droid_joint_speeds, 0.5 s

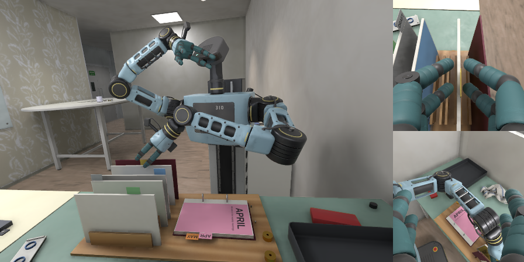R joints 121 39 -43 120 -69 80 -52, 257 2 523, 42 76 -49, 89 -44 9, 112, tips 19 -66 131, 19 66 131, -19 66 131, -19 -66 131. L joints 75 18 -71 109 -113 61 -72, 428 -148 193, 24 -70 -67, -95 -32 0, 11, tips 18 14 131, 19 -14 131, -19 -14 131, -19 14 131. Torso joints 626. Base. Camera 896 298 438, -87 -43 -24, -43 90 -6

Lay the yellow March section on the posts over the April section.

[0.00, 0.00, 0.00, 0.00, 0.00, 0.00, 0.00, 0.00, 0.000, 0.000, 0.000, 0.000, 0.000, 0.000, 0.000, 0.000, 0.000, 0.000, 0.000, 0.000, -0.13, -0.06, -0.08, -0.18, -0.02, -0.15, -0.09, 0.90, 0.000, 0.000, 0.000, 0.000, 0.000, 0.000, 0.000, 0.000, 0.000, 0.000, 0.000, 0.000, 0.000, 0.000, 0.000, 0.000]
